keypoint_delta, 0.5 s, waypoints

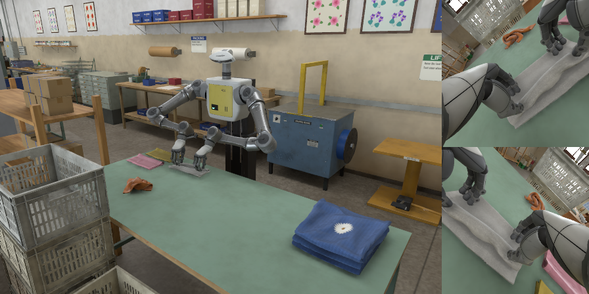R -275 766 1878, -1 100 -2, -40 -3 -91, 27, tips 15 29 134, 25 72 136, 6 72 135, -11 73 132. L -136 768 1793, -2 100 -2, 69 3 72, 26, tips 15 -29 134, 25 -72 135, 7 -72 135, -11 -72 131. Base. Camera 1600, 0 33 94, 100 1 0

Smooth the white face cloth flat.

R500508500502501504499501495t500500500m500501500r500500500 L500508499496501497503501503t500500500i500500500m500500500 B500500500
